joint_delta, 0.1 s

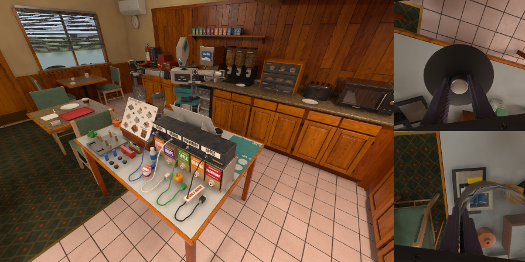R joints 116 69 -88 85 -83 111 -125, 450 -457 350, 9 2 -100, 61 79 7, 4. L joints 116 55 -93 130 -78 92 -105, 372 198 277, 21 0 -98, 1 100 0, 31. Torso joints 389. Base. Camera 2114 616 900, -84 -18 -52, -22 98 1

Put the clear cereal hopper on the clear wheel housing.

R494506500507501491502497 L500500500500500500500490 B500500500
